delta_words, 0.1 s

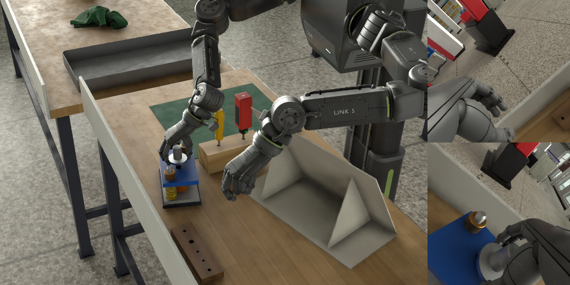R -110 988 1375, 0 100 0, -96 0 -29, 47, tips 10 9 104, 21 68 105, 6 69 105, -8 35 47, -18 35 43. L 50 797 985, 0 100 0, 92 0 40, 24, tips 13 -21 105, 20 -58 106, 5 -58 105, -9 -34 55, -19 -34 49. Base. Camera 1093, 0 56 83, 100 1 0

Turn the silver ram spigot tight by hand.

R near 1 cw 11 close 16t510518498i498490499m499490498r499500500l500500500 L right 0 open 1t499500500i500500500r500500500l500500500
